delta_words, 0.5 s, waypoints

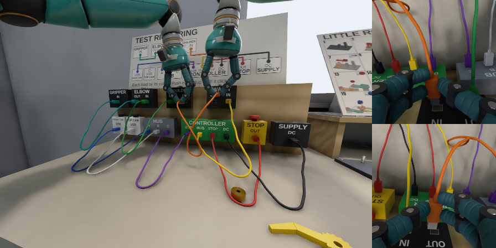R 90 -37 362, -5 99 12, -100 -6 8, 8, tips 0 -12 145, 12 12 146, -12 13 147. L -19 -17 413, 12 99 8, -90 8 43, 8, tips 0 12 145, 12 -13 146, -12 -14 147. Base. Head 0 9. Camera 167, 0 16 99, 100 0 0

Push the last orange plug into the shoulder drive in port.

R right 0 close 8t500519491i500485494m500484493 L right 2 away 12 tipnear 1 tipleft 1 close 8t500481490i500514494m500516493 B500500500
